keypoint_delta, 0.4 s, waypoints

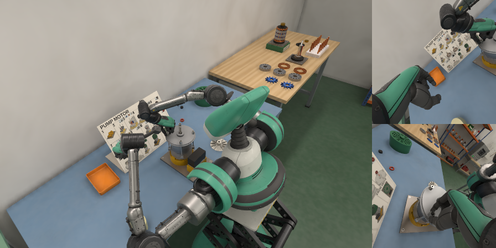R -121 849 889, 0 100 -1, 91 0 42, 1, tips 12 35 124, 17 57 125, 7 45 62, -10 43 56, -22 42 51. L -237 724 610, 1 100 0, 63 -1 -78, 14, tips 15 -27 124, 15 -68 126, 6 -44 74, -10 -40 66, -21 -40 59. Base. Camera 1056, -2 66 75, 100 3 0

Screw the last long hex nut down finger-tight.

R500499501495499497504499502t501495500i499505500m500500501r500500500l500500500 L500500500503500497498500504t500500500i500500500m500500499r500500500l500500500 B500500500
